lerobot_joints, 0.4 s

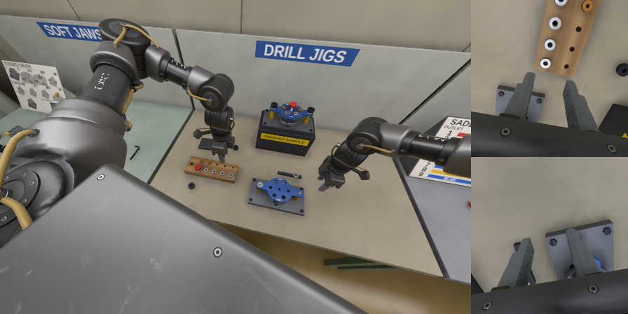R joints 91 14 -117 86 -63 3 57, 546 -144 116, -1 0 -100, -97 -25 1, 42. L joints 100 39 -116 122 -69 -4 97, 436 260 182, 0 -1 -100, 96 27 0, 37. Torso joints 825. Base. Head 28 54. Camera 115 35 712, 52 28 -81, 47 -88 0
{"right_j1.pos": 91.2, "right_j2.pos": 14.5, "right_j3.pos": -117.2, "right_j4.pos": 85.8, "right_j5.pos": -63.4, "right_j6.pos": 3.5, "right_j7.pos": 57.2, "right_grip.pos": 38, "left_j1.pos": 100.0, "left_j2.pos": 38.5, "left_j3.pos": -115.8, "left_j4.pos": 122.3, "left_j5.pos": -68.7, "left_j6.pos": -3.8, "left_j7.pos": 96.6, "left_grip.pos": 33, "t1.pos": 825.4, "forward.pos": 0.0, "left.pos": 0.0, "turn_left.pos": 0.0, "pan.pos": 28.0, "tilt.pos": 54.0}

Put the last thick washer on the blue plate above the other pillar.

{"right_j1.pos": 86.5, "right_j2.pos": -1.5, "right_j3.pos": -120.0, "right_j4.pos": 59.1, "right_j5.pos": -61.9, "right_j6.pos": 11.9, "right_j7.pos": 50.0, "right_grip.pos": 38, "left_j1.pos": 99.8, "left_j2.pos": 45.6, "left_j3.pos": -117.6, "left_j4.pos": 120.6, "left_j5.pos": -68.4, "left_j6.pos": -4.3, "left_j7.pos": 87.9, "left_grip.pos": 33, "t1.pos": 824.5, "forward.pos": 0.0, "left.pos": 0.0, "turn_left.pos": 0.0, "pan.pos": 28.0, "tilt.pos": 54.0}
